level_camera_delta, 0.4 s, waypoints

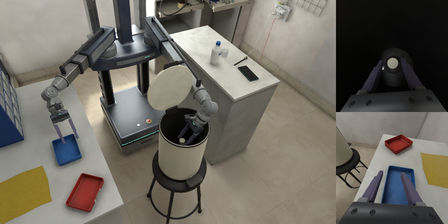R -433 943 677, 44 61 -66, -83 0 -55, 52. L 117 1000 720, -47 85 -22, -41 0 91, 52. Camera 1028, 3 73 68, 100 -4 0

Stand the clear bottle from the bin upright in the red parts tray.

R500500499500500500500 L500496499499500504474
